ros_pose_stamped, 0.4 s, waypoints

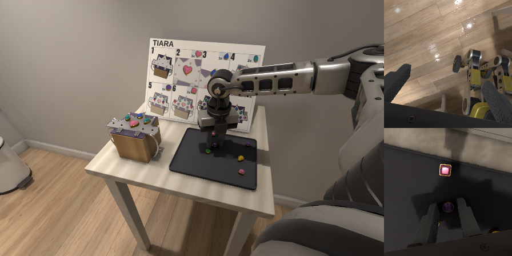R 389 -378 780, 0 0 -100, -49 -87 0, 29. L 259 362 1090, 0 0 -100, 0 -100 0, 110. Base. Head -39 39. Camera 107 -54 1189, 60 -49 -63, -63 -78 0
right_pose: {position: {x: 0.3886, y: -0.3783, z: 0.7802}, orientation: {x: 0.968, y: -0.251, z: 0.000, w: 0.000}}
right_gripper: {position: 0.0288}
left_pose: {position: {x: 0.2589, y: 0.3618, z: 1.0896}, orientation: {x: 1.000, y: 0.000, z: 0.000, w: 0.000}}
left_gripper: {position: 0.1100}
base: {forward: 0.0000, left: 0.0000, turn_left: 0.000}
head: {pan: -0.680, tilt: 0.684}

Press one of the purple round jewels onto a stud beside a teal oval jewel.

right_pose: {position: {x: 0.3886, y: -0.3782, z: 0.7805}, orientation: {x: 0.968, y: -0.251, z: 0.000, w: 0.000}}
right_gripper: {position: 0.0078}
head: {pan: -0.678, tilt: 0.684}
